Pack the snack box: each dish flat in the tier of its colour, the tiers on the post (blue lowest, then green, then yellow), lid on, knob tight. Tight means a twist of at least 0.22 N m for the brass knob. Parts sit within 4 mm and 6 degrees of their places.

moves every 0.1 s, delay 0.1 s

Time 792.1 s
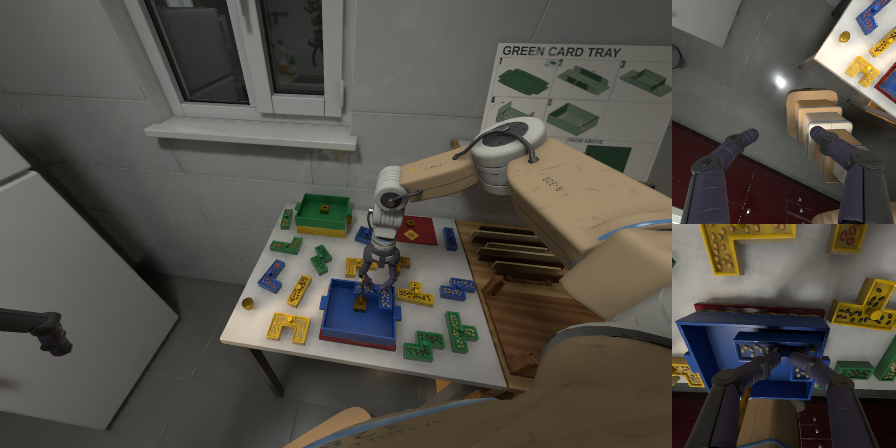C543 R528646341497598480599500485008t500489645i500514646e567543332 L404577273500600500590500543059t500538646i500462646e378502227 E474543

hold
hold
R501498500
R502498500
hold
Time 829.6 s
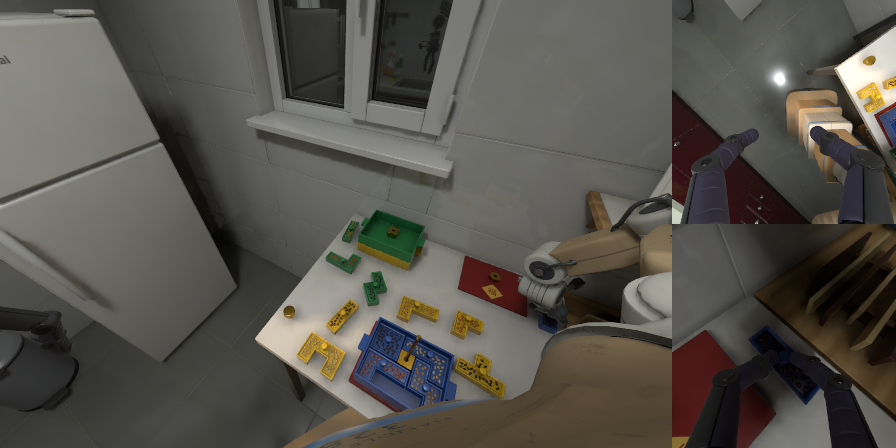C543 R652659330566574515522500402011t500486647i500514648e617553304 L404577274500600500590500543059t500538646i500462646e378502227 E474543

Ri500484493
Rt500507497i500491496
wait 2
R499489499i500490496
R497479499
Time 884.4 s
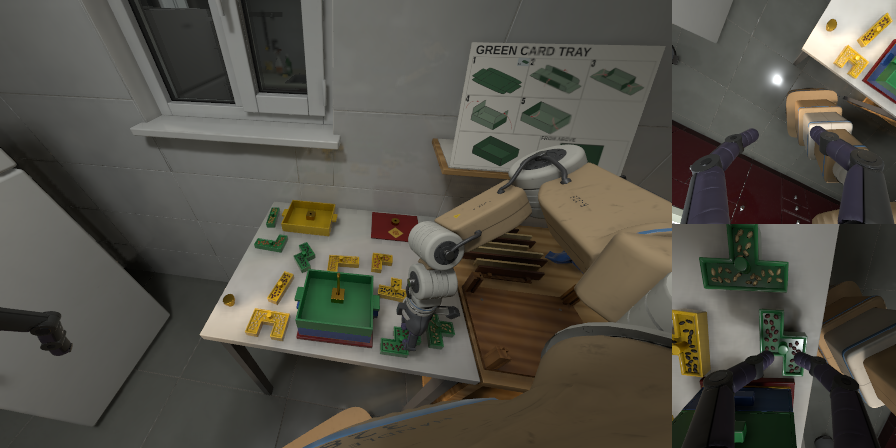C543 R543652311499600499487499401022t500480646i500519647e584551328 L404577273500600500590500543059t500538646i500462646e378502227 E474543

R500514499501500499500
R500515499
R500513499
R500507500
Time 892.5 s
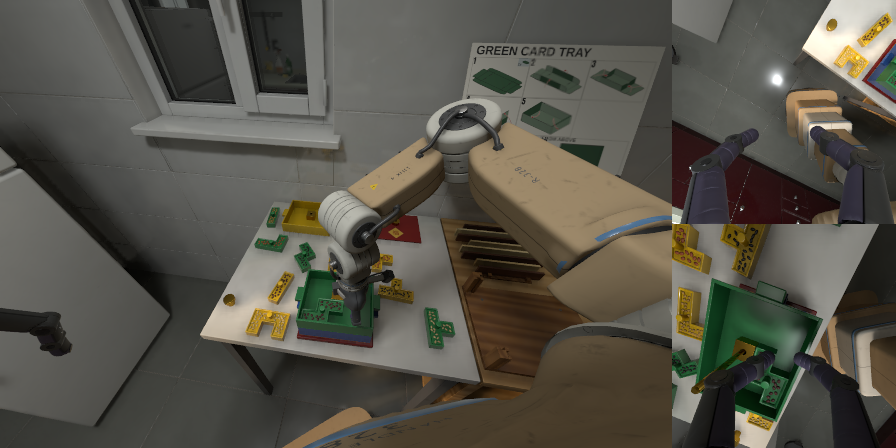C543 R511634319504599511518511402021t500481646i500519647e548536332 L404577273500600500590500543059t500538646i500462646e379502227 E474543

R556512500497507502500
R556514501496508503500
R554513501496509503500
R555515501496510503500e573514477
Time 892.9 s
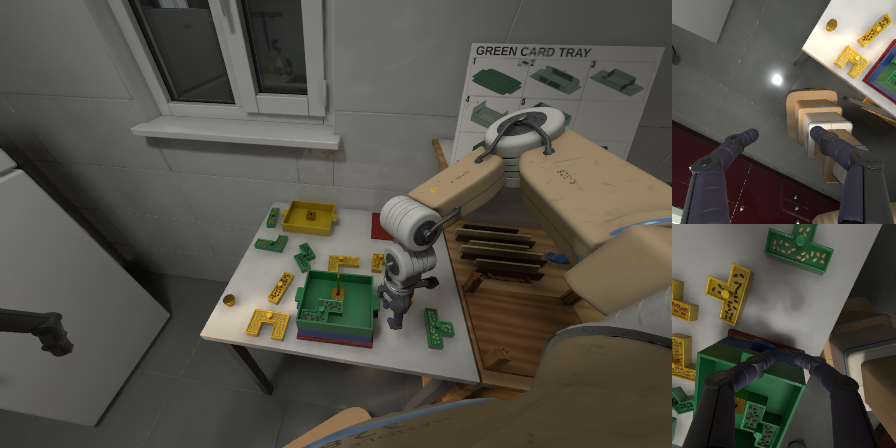C543 R534639319501600507511507401021t500481646i500519647e574540332 L404578273500600500590500543059t500538646i500462646e378502227 E474543

R554515502496510502500e568515470
R552515502496510501500e558510468
R548515501498510500500e545508469
R538514501499508499500
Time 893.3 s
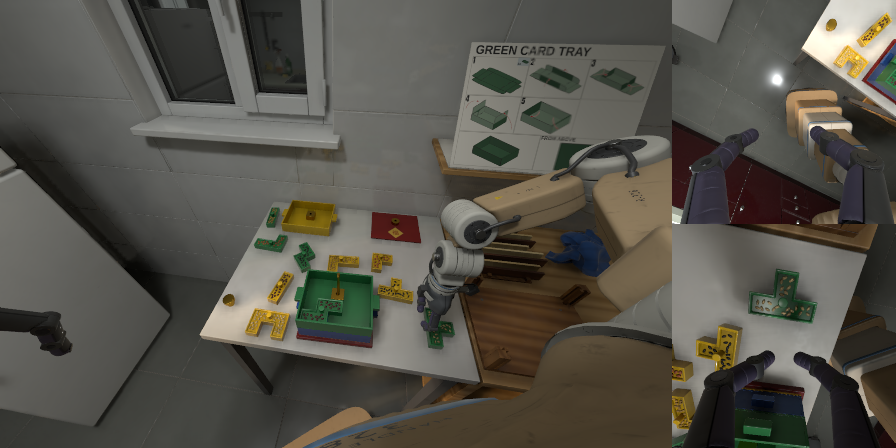C543 R557646320498600501496501400021t500481646i500519647e602545320 L404577273500600500590500543059t500538646i500462646e378502227 E474543

R527512501500506498500
R515507500500504498500
R506503499
hold
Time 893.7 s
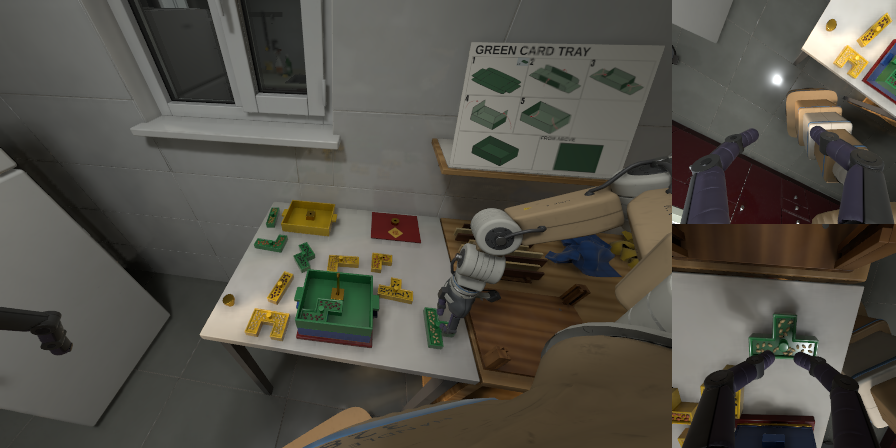C543 R570652320500600500486500401021t500481646i500519647e611547313 L403577273500600500590500543059t500538646i500462646e378502227 E474543

hold
hold
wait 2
R498498499
hold
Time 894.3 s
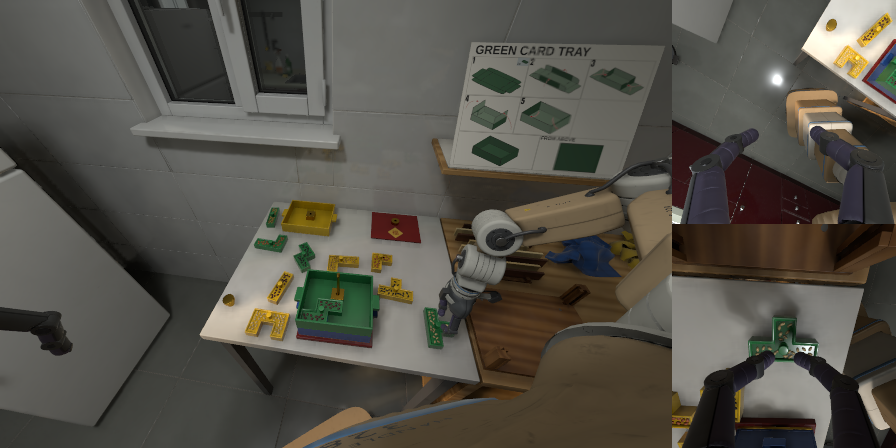C543 R570652320500600500486500401021t500481646i500519647e611547313 L404577273500600500590500543059t500538646i500462646e378502227 E474543

hold
hold
R499507499
R499515499
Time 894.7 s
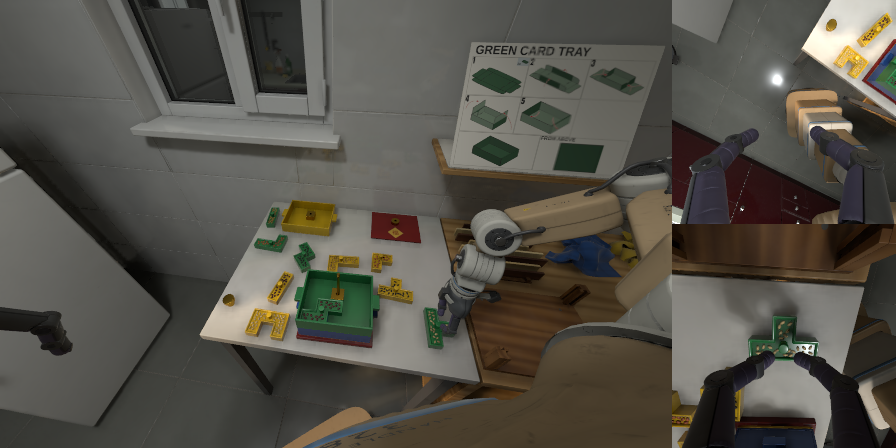C543 R569652320500600500486500401021t500481646i500519647e610548313 L404577273500600500590500543059t500538646i500462646e378502227 E474543

R499516499
R499513499
R500507499
hold
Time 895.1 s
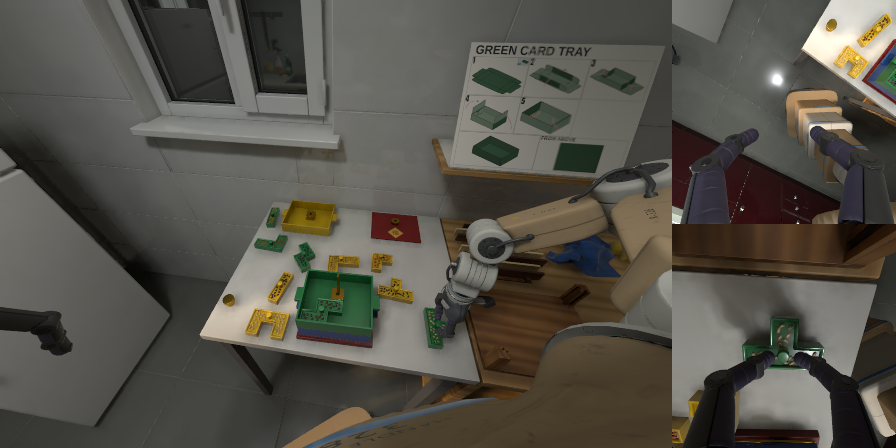C543 R569659320500600500486500401021t500481646i500519647e608550315 L404577273500600500590500543059t500538646i500462646e378502227 E474543

hold
Rt500504500i500495500
hold
Rt500504500i500495500
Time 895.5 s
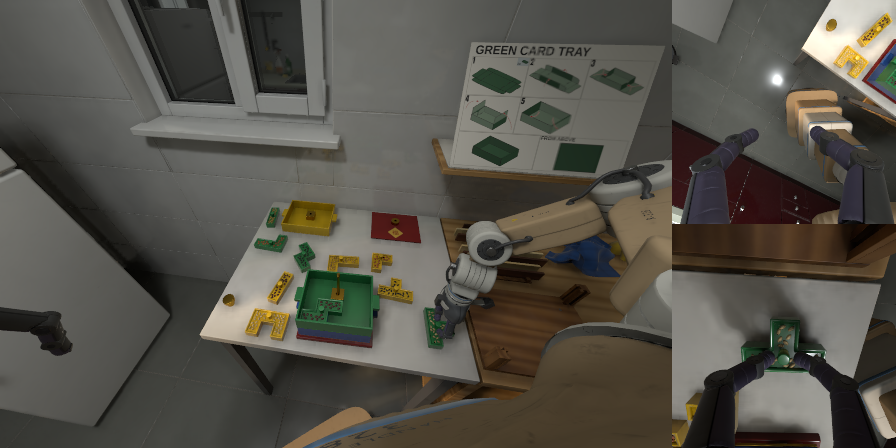C543 R569659320500600500486500401017t500483646i500517647e608550315 L404577273500600500590500543059t500538646i500462646e378502227 E474543

Rt500504500i500495500
Rt500504500i500495500
Rt500503499i500495498
Rt500508496i500487494
Rt500513493i500479489
Rt500514493i500479489
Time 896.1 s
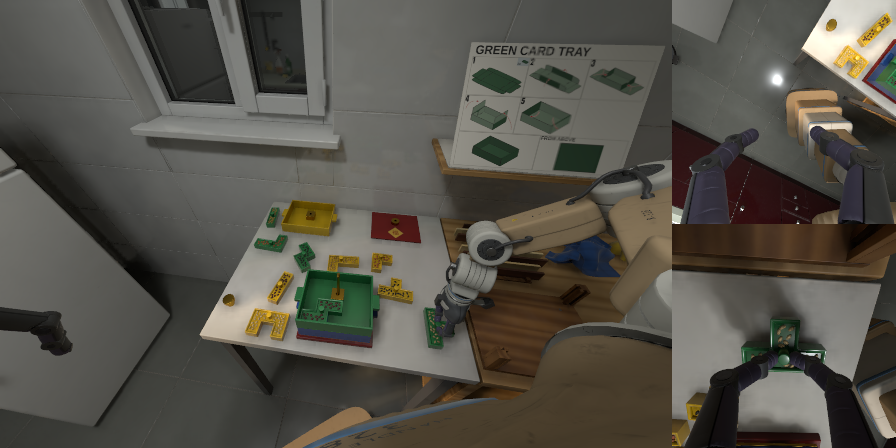C543 R569659320500600500486500401010t500486646i500513646e608550315 L404577273500600500590500543059t500538646i500462646e378502227 E474543

Rt500515494i500479490
Rt500510496i500485494
Rt500506498i500491497
hold
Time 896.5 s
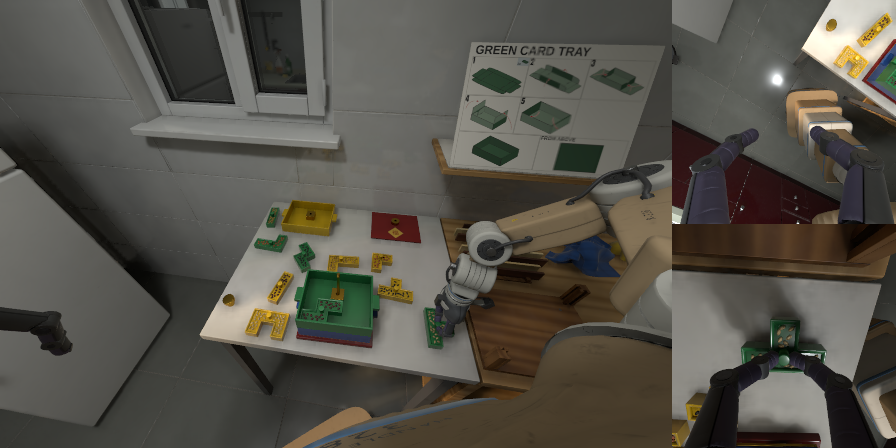C543 R569659320500600500486500401009t500487645i500513646e608550315 L404577273500600500590500543059t500538646i500462646e378502227 E474543

R499497499
R499490498
R498480498
R492468498500501500500
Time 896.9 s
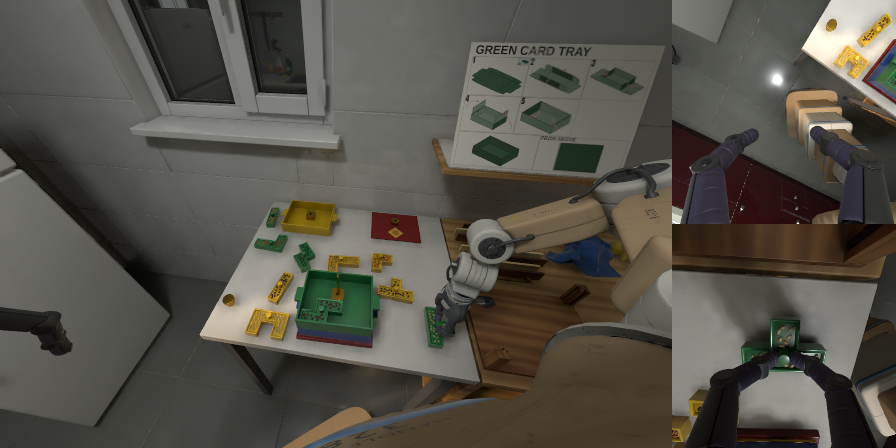C543 R569657320500600500486500401010t500486646i500513647e608550314 L404577273500600500590500543059t500538646i500462646e378502227 E474543

R483460496500502500500t500507497i500489495
R470460494500503499500t500509496i500486494
R460465494500504498500t500510496i500484493
R454471493500505498500t500512495i500482492e451486533
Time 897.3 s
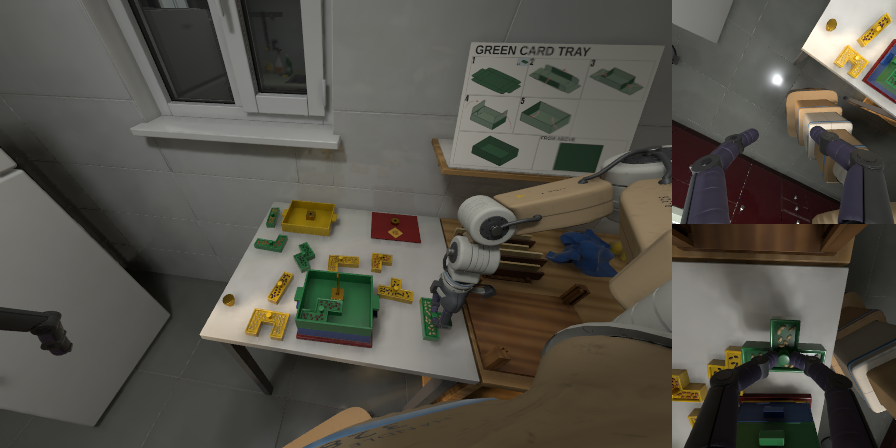C543 R560641319500600501483501402009t500487646i500513646e607545316 L403577273500600500590500543059t500538646i500462646e378502227 E474543

R449476492500505498500t500513495i500480491
R447481491500505498500t500514494i500478490e435485528 Le500500500
R446485491500505499500e433484521 Le500500500
R447487493e440485513
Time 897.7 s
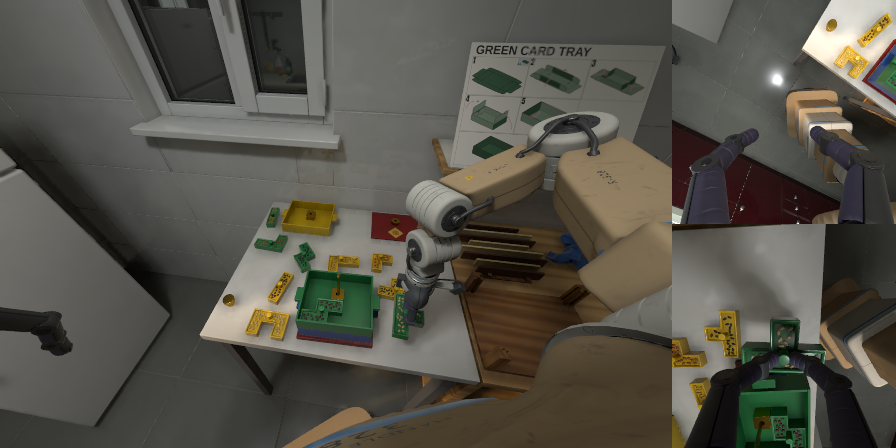C543 R536632316503600501475502403009t500487646i500512646e577537331 L404577273500600500590500543059t500538646i500462646e378501227 E474543

R446488495499501502500
R446490498499499504500
R446493501499495507500
R447497507499491510500
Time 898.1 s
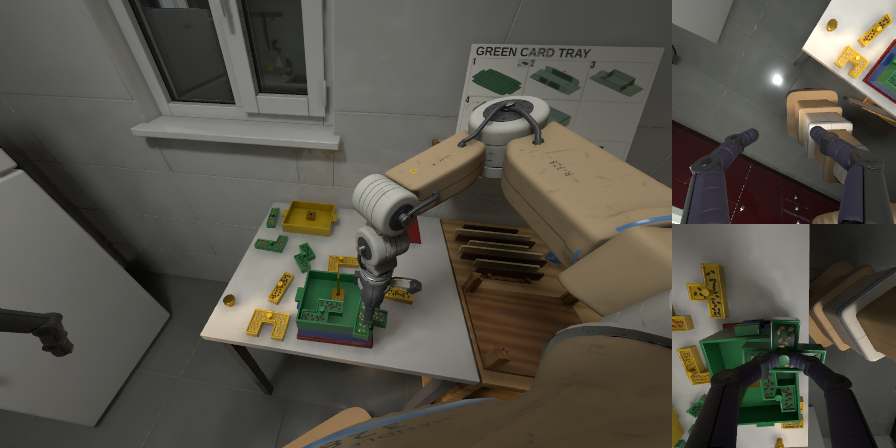C543 R515629315500600500476500403008t500487646i500512646e561535333 L404578273500600500590500543059t500538646i500462646e378502227 E474543

R450501514498488512500
R454502524499488509500
R460501532501492504500e474501496
R470503538503499496500e461498492
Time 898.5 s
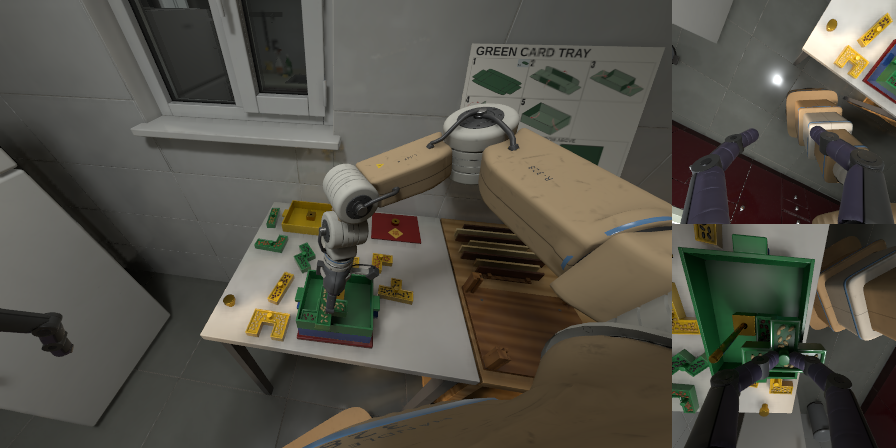C543 R494629323488599496491495400008t500487646i500512646e552538332 L404578273500600500590500543059t500538646i500462646e378502227 E474543

R479506539503504490500e451499487
R489510527503505491500e461507488
R497514513503503495500e477510492
R503510505e492508497
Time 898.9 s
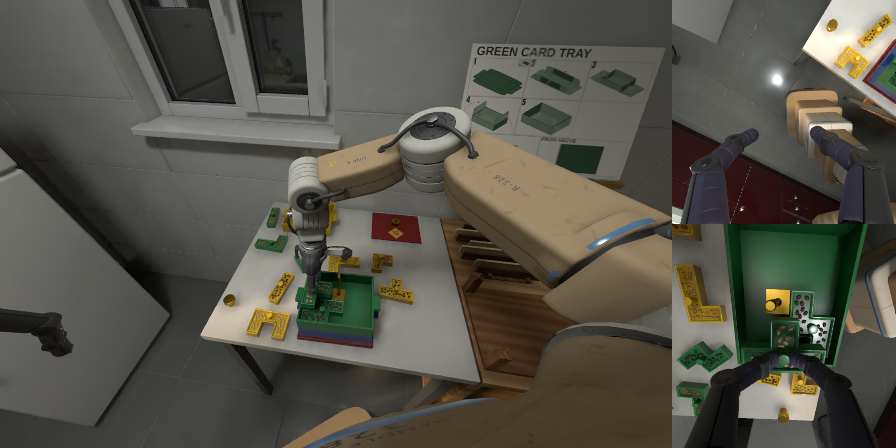C543 R486634336500600500487500401008t500487646i500512646e534539327 L404578273500600500590500543059t500538646i500462646e379502227 E474543

hold
R503499500
hold
hold
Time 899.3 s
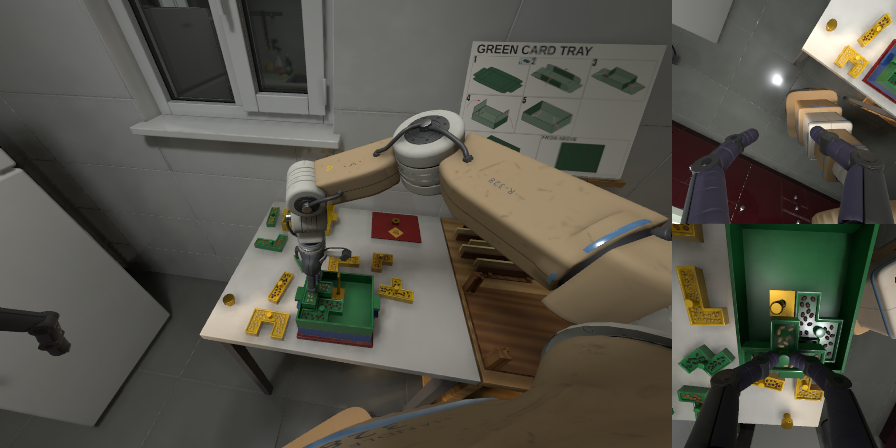C543 R486634337500600501487501401008t500487646i500512646e533539327 L404577273500600500590500543059t500538646i500462646e379501226 E474543

hold
R503499499
R504499499
hold
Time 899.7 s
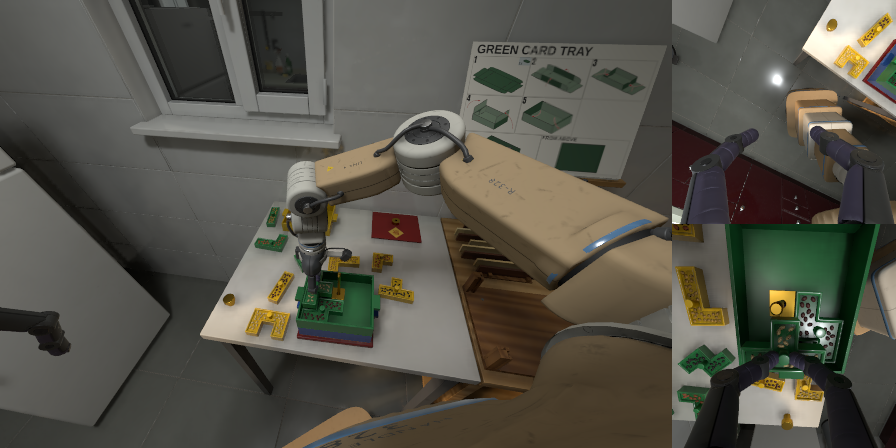C543 R486635337500600501487501401008t500487646i500512646e533539327 L404577273500600500590500543059t500538646i500462646e379501226 E474543

hold
hold
R499501502499500500500
R497503504
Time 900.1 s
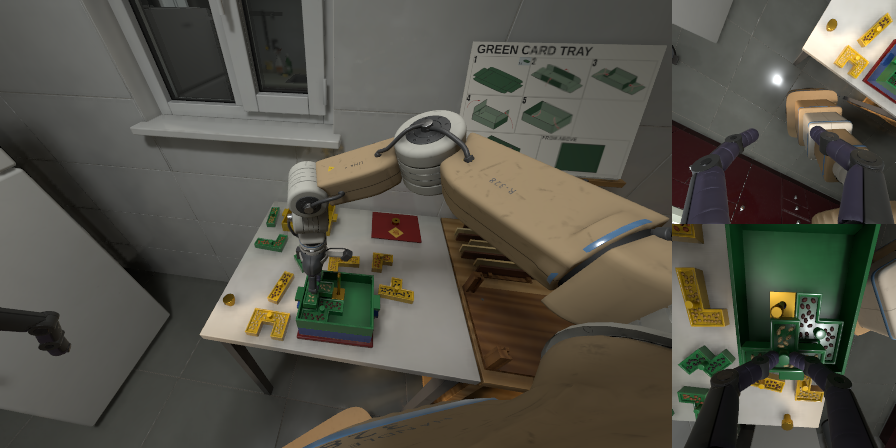C543 R486635337500600501487500401008t500487646i500512646e534539327 L404577273500600500590500543059t500538646i500462646e379501226 E474543

R498505503499500500500
R500507500
R501511499
R501512499
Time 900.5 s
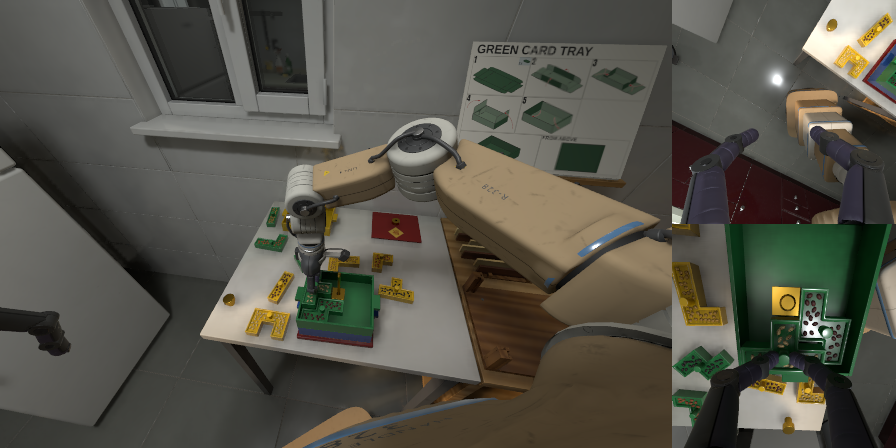C543 R485639338500600499487499401008t500487646i500512646e531542326 L404577273500600500590500543059t500538646i500462646e379501226 E474543

R501511499
R502508499
R501503499
hold
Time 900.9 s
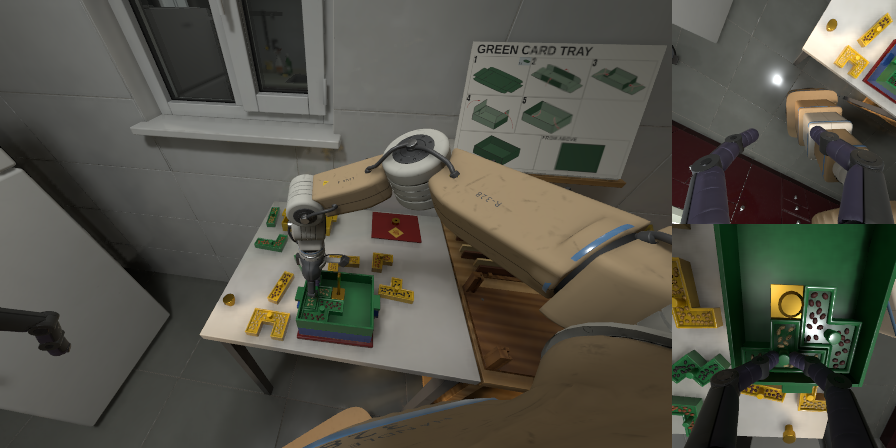C543 R485643338500600499487499401008t500487646i500512646e531545326 L404577273500600500590500543059t500538646i500462646e379501226 E474543

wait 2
Rt500507497i500489496
Rt500501500i500499500
Rt500498500i500502500
Rt500496500i500504500
Rt500496500i500504500
Rt500497500i500503500
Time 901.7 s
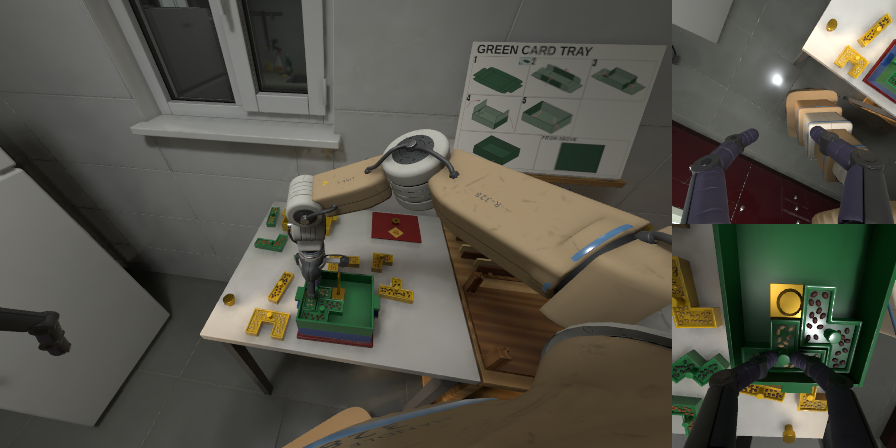C543 R485643338500600499487499401015t500484646i500515647e530545326 L404577273500600500590500543059t500538646i500462646e379501227 E474543

Ri500503500
R502499499
R503494500
R504487501499502500500
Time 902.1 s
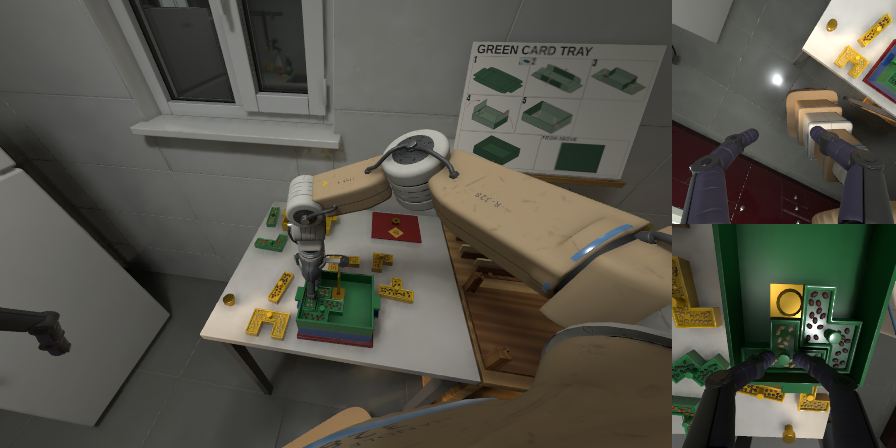C543 R485643338500600499487499401020t500481646i500518647e531545326 L404577273500600500590500543059t500538646i500462646e379501227 E474543

R511480507496509500500
R523478517493519498500
R535482524491525497500t500499500
R544490527491524497500
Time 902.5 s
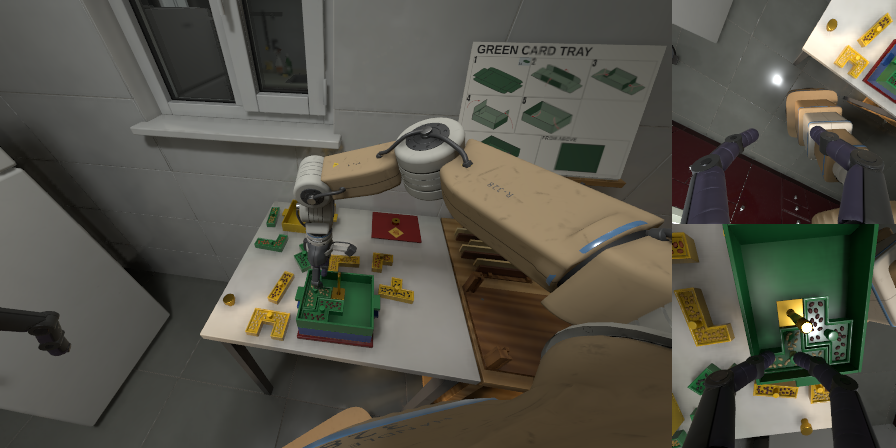C543 R492635343501600492469493405021t500481646i500519647e535541328 L404577273500600500590500543059t500538646i500462646e379501227 E474543

R549498526493516497500
R552503523497504498500
R553506519501494499500
R553508516503487500500
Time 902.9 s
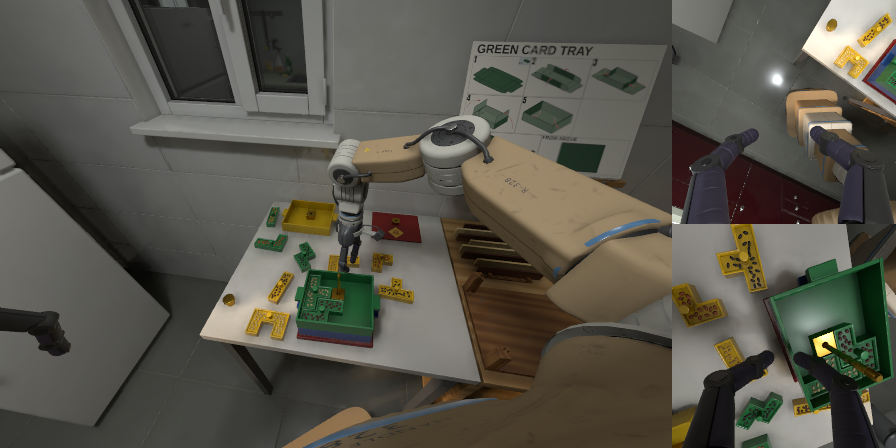C543 R515636355502599485455487412021t500481646i500519647e549542332 L404577273500600500590500543059t500538646i500462646e379501226 E474543

R552509514504483500500e531496504
R553510514505479500500
R552511513506477501500
R552512513506476500500e536507498
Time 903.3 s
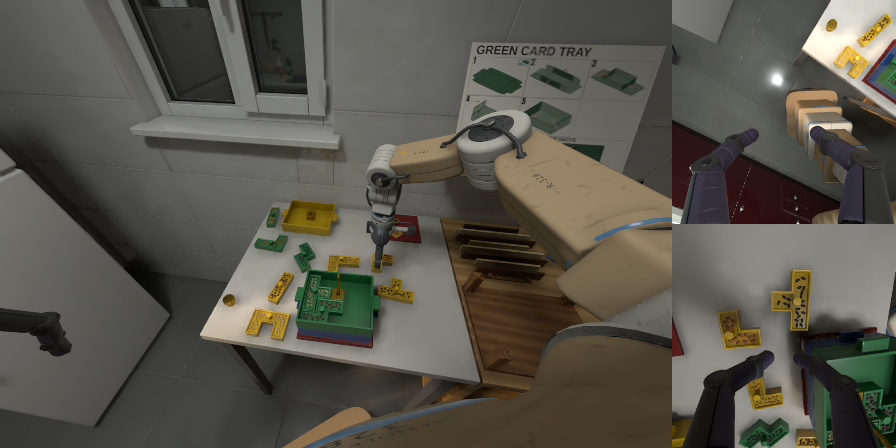C543 R537641361505600492482493402021t500480646i500519647e565540333 L404577273500600500590500543059t500538646i500462646e378501226 E474543

R552512512505477500500e535511496
R553513513505477500500e534510494
R550512512504478501500e530508493
R547512511502481502500e524510493
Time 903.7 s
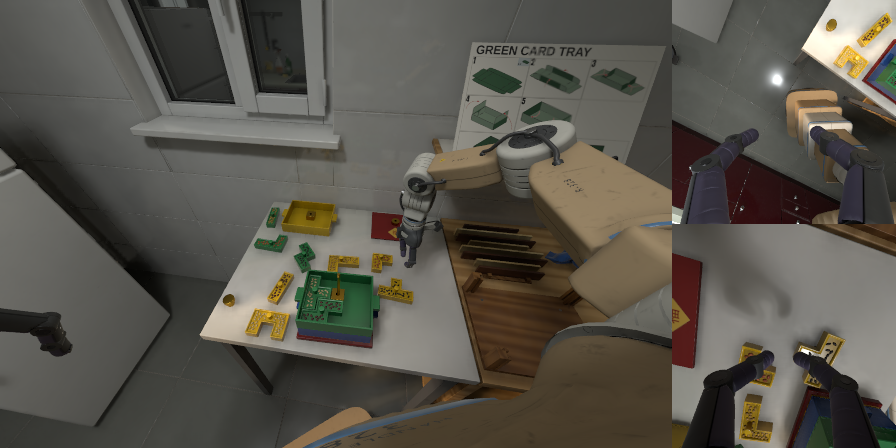C543 R556646367505600500512499401021t500480646i500519647e577543331 L404577273500600500590500543059t500538646i500462646e378501226 E474543

R538511509500485503500e515512494
R528509506499489504500e509513495
R516505503499494503500
hold
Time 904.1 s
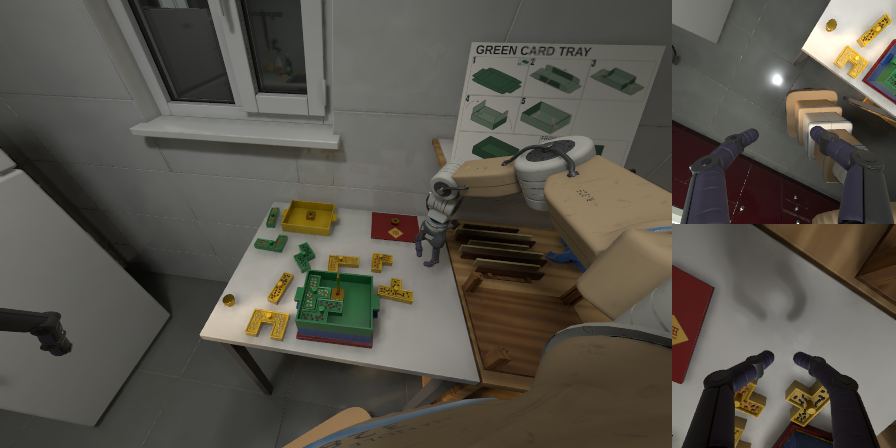C543 R571651370500600500531500405021t500480646i500519647e585548328 L404577273500600500590500543059t500538646i500462646e378501227 E474543

R500499499
hold
hold
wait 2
R498497497
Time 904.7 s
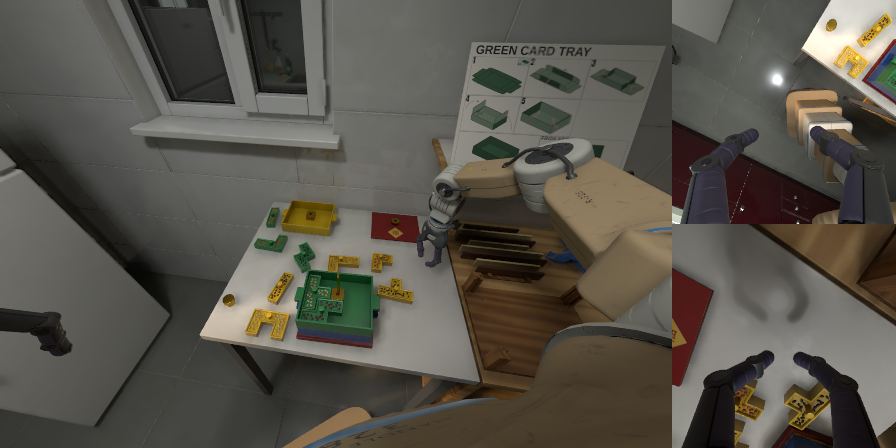C543 R572652371500600500532500405021t500480646i500519647e585549328 L404577273500600500590500543059t500538646i500462646e378501227 E474543

hold
hold
hold
B500500502
B502500509
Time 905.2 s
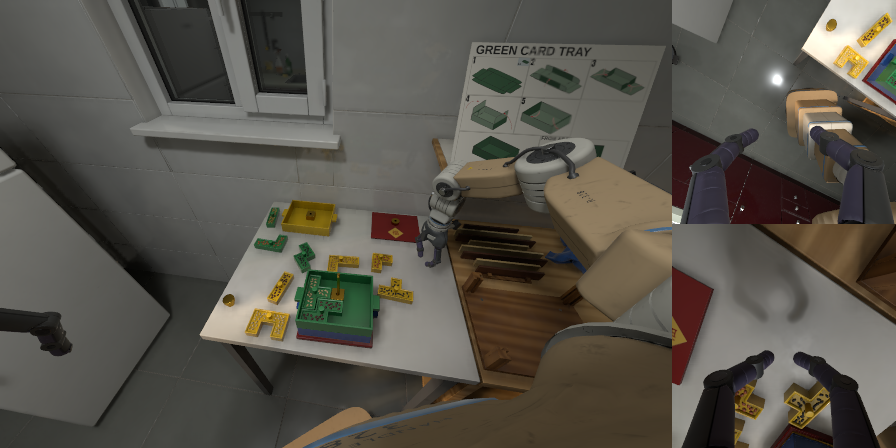C543 R571652371500600500532500405021t500480646i500519647e585549328 L404577273500600500590500543059t500538646i500462646e378501226 E474543

R499498498 B504499520
B506499532
B509499543
B511499553
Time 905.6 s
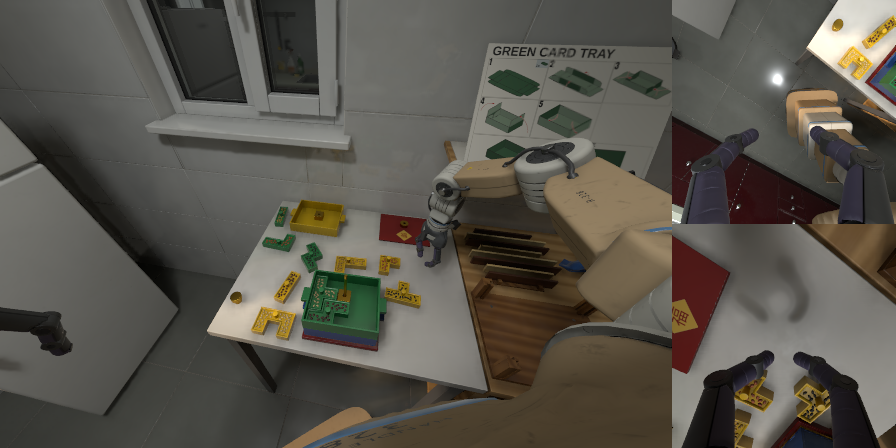C543 R571652371500600500532500405021t500480646i500519647e585549328 L404577273500600500590500543059t500538646i500462646e378502227 E474543

B513499562
B514499569
B515499574
B516498578
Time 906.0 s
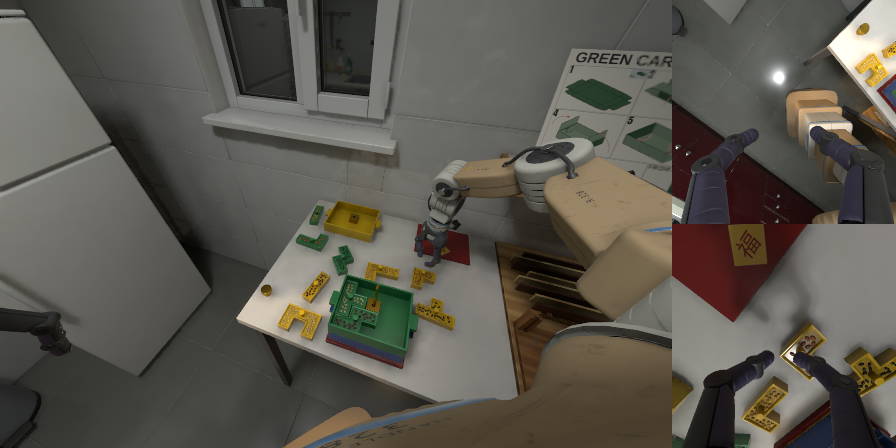C543 R571652370500600500532500405021t500480646i500519647e585549328 L403577273500600500590500543059t500538646i500462646e378502226 E474543

B516498578
B516499579
B515499576
B514499570
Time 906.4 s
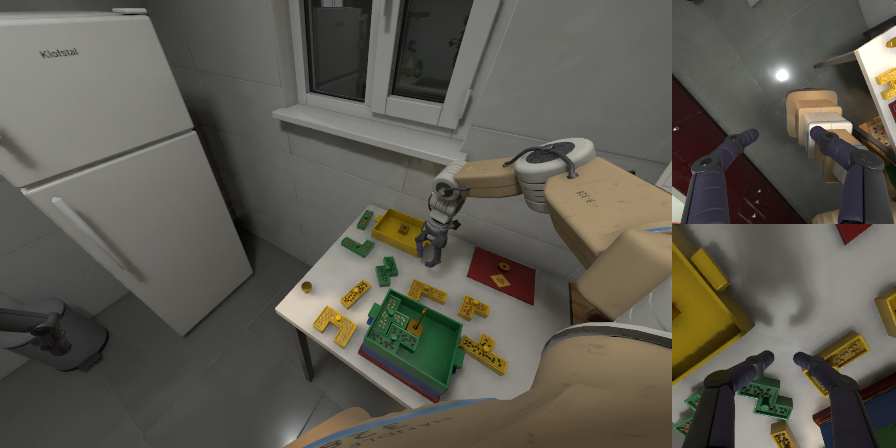C543 R571652370500600499532500405021t500480646i500519647e585549328 L404577273500600500590500543059t500538646i500462646e378501226 E474543

B514499566
B512499558
B509499547
B507499536
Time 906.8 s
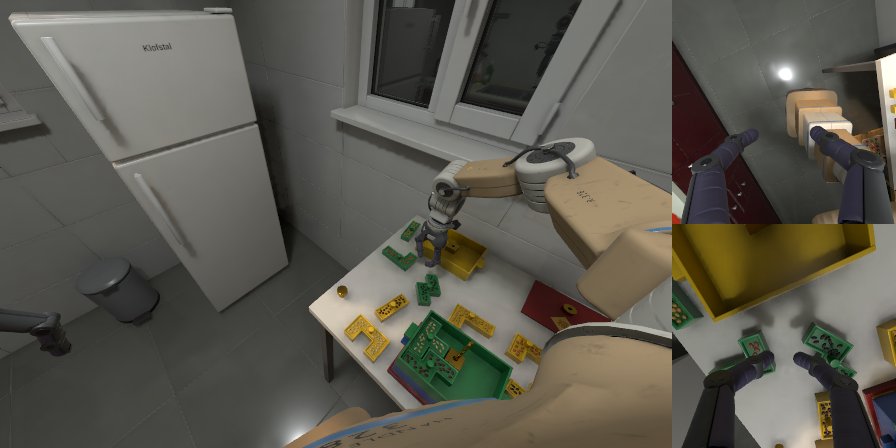C543 R571652370500600499532499405021t500480646i500519647e584549329 L404577273500600500590500543059t500538646i500462646e378501225 E474543

B505499526
B503500513
hold
hold
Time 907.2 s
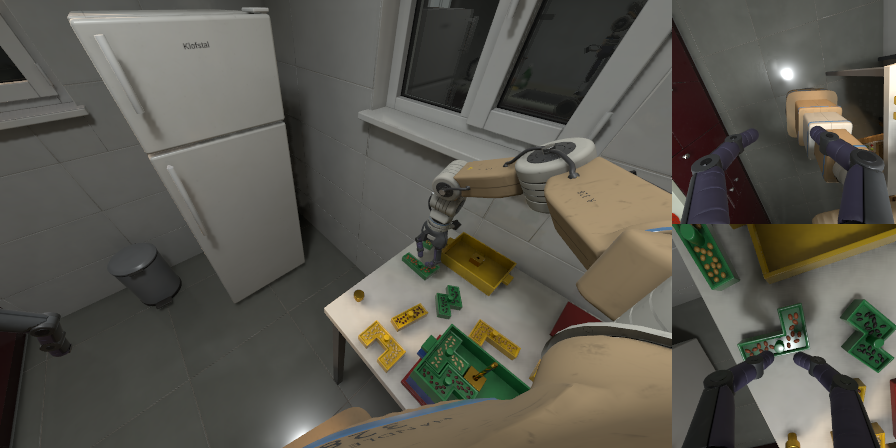C543 R571652370500600500532500405021t500480646i500519647e586549328 L404577273500600500590500543059t500538646i500462646e378501226 E474543

hold
R500499499
R499506500500499500500
R499513501501498500500
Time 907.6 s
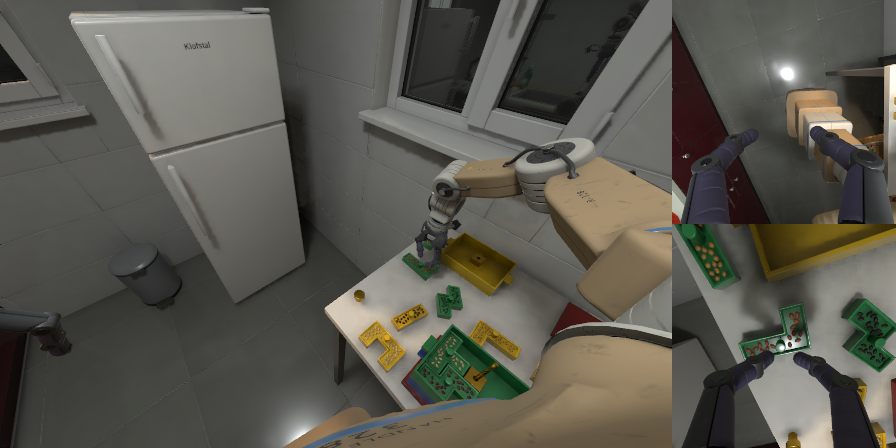C543 R571652371500600500532500405021t500480646i500519647e585549328 L404577273500600500590500543059t500538646i500462646e378501227 E474543

R499516501
R500513499
R500507498
hold
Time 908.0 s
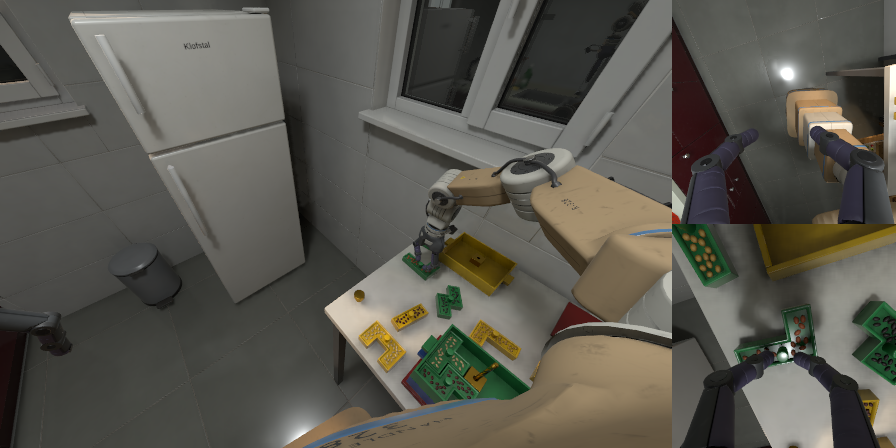C543 R571658371500600500534500406021t500480646i500519647e582553328 L404577273500600500590500543059t500538646i500462646e378501226 E474543

hold
R500498498t500505500i500494500
hold
Rt500505500
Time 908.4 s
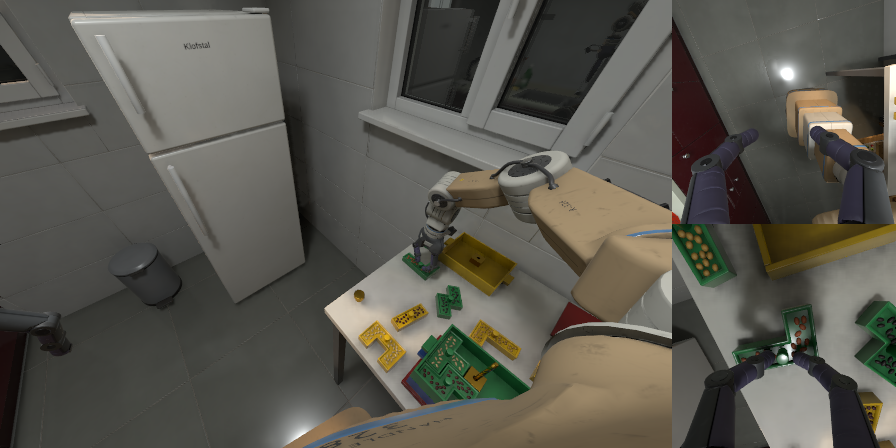C543 R571659371500600500534500406017t500483646i500517647e582554328 L404577273500600500590500543059t500538646i500462646e378501227 E474543

Rt500505500i500494500
Rt500502499i500496498
Rt500507497i500487495
Rt500513494i500480490
Rt500515493i500478489
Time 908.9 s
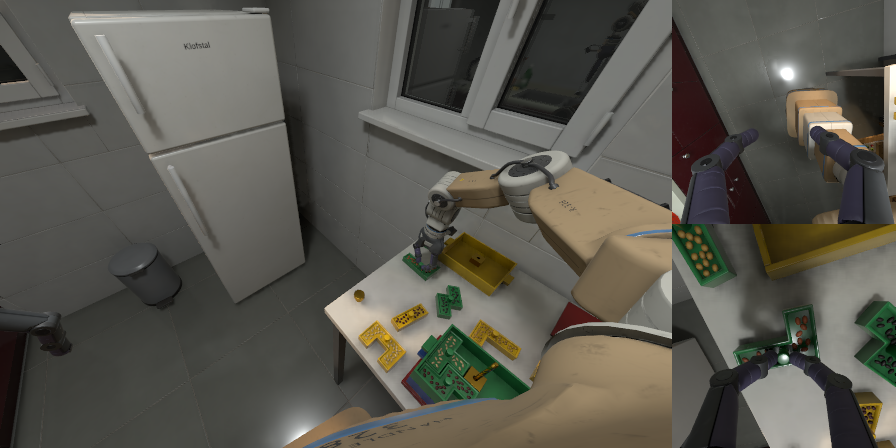C543 R571659371500600500534500406011t500485646i500513647e582554328 L404577273500600500590500543059t500538646i500462646e378501227 E474543

Rt500515493i500478489
hold
hold
hold
hold
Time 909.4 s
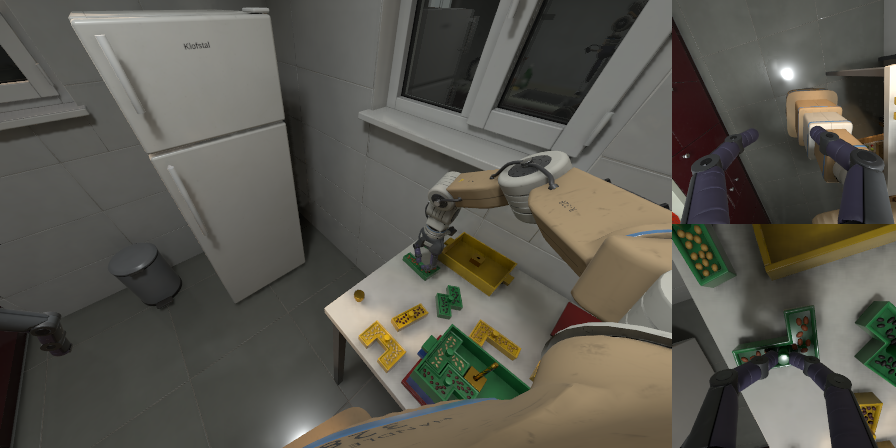C543 R571659371500600500534500406009t500487645i500512646e582554328 L404577273500600500590500543059t500538646i500462646e378501227 E474543

hold
R499497499
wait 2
R500498498
R500497498
R500489498
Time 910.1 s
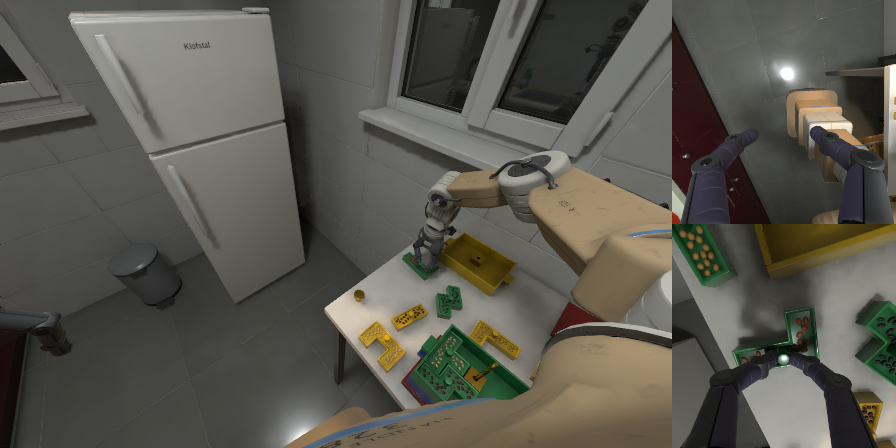C543 R571659371500600500534500406009t500487645i500512646e582554328 L404577273500600500590500543059t500538646i500462646e378501226 E474543

R498479496500499500500
R492468491500495500500
R486461483500490500500
R477460473500484500500
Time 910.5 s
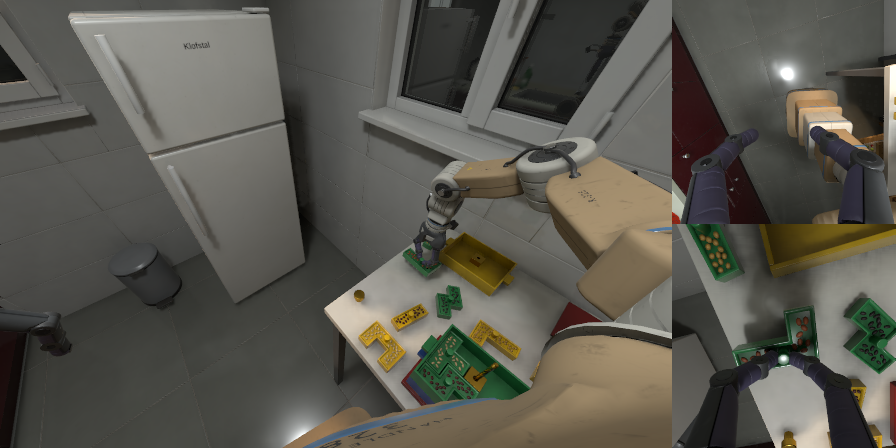C543 R569649369500600501538501408009t500487645i500512646e586548328 L404577273500600500590500543059t500538646i500462646e378501226 E474543

R471466466500479500500
R469469465499475499500
R471471467499475499500
R477478475499483499500
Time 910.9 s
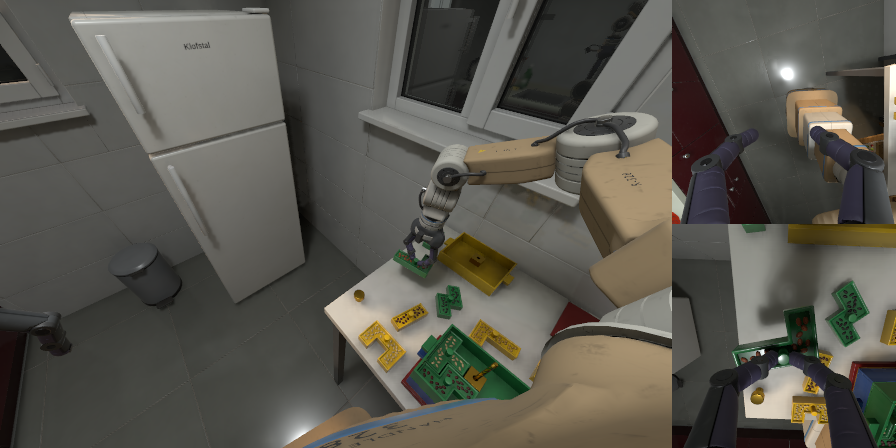C543 R557635356500600501565501424008t500487645i500512646e592538326 L404577273500600500590500543059t500538646i500462646e378501227 E474543

R485485482499491499500
R492491490
hold
hold
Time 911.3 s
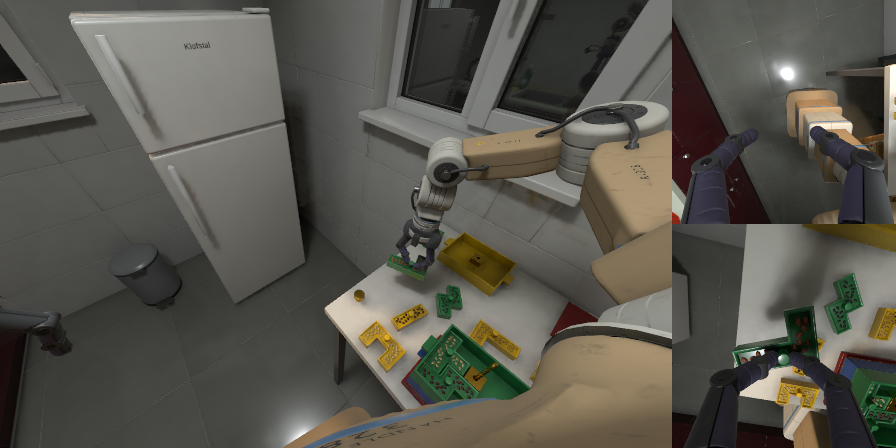C543 R552630350501600501574500433008t500487645i500512646e592535326 L404577273500600500590500543059t500538646i500462646e378501227 E474543

hold
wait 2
R499499498
hold
hold
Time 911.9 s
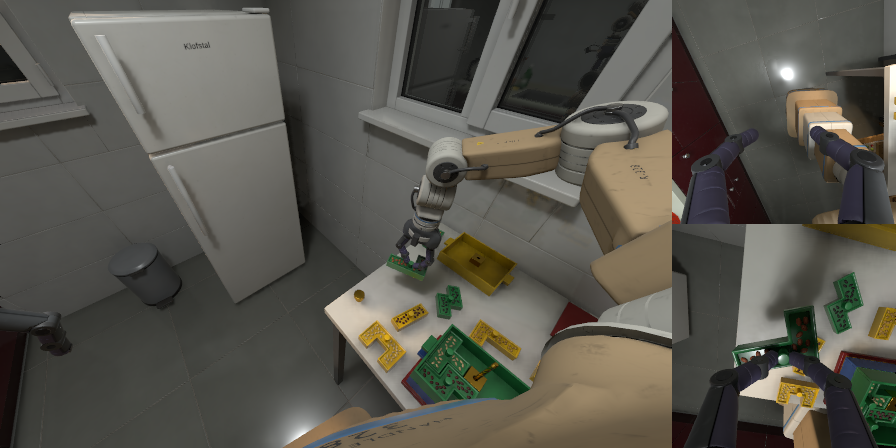C543 R551631350501600500574499433008t500487645i500512646e591535326 L404577273500600500590500543059t500538646i500462646e378501227 E474543

hold
B498500496
B490500485
B479501468
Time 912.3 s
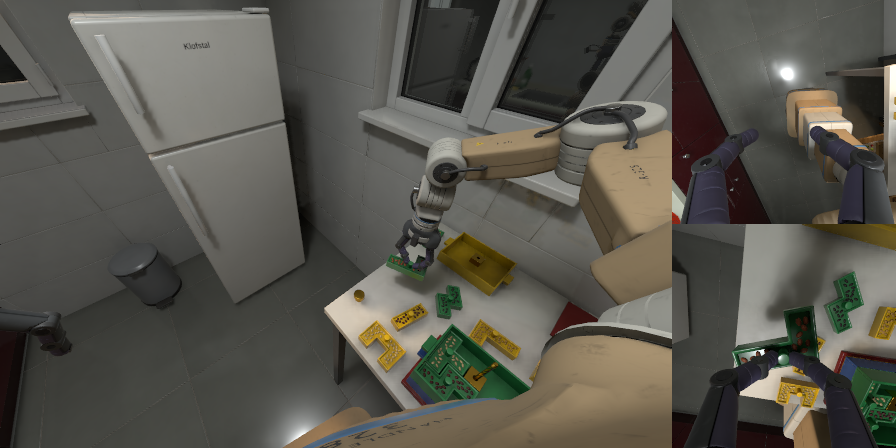C543 R551631350501600500574499433008t500487645i500512646e591535326 L404577273500600500590500543059t500538646i500462646e378501226 E474543

B469502453
B462503441
B458504433
B456504431
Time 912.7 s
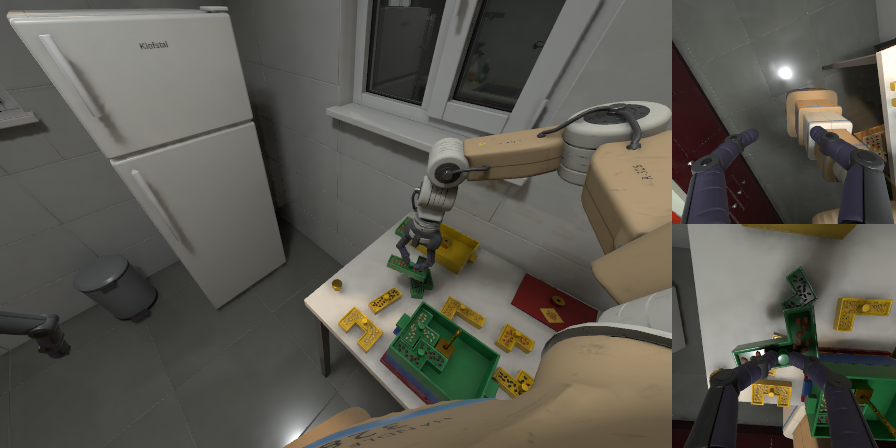C543 R552630350501600500574500433008t500487645i500512646e595535321 L404577272500600500590500543059t500538646i500462646e379501227 E474543

R498499500 B458503435
B464502444
B473502457
B482501472
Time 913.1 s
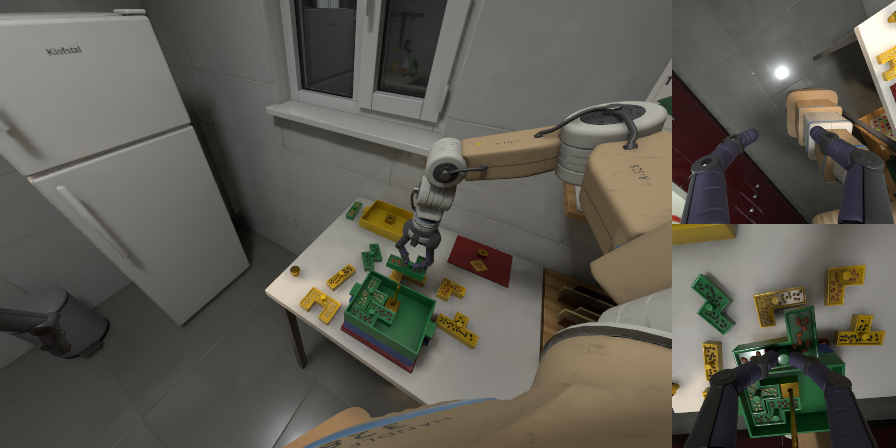C543 R551631351501600501574500433008t500487645i500512646e592535325 L403577274500600500590500543059t500538646i500462646e378502228 E474543

B492500488
hold
hold
hold
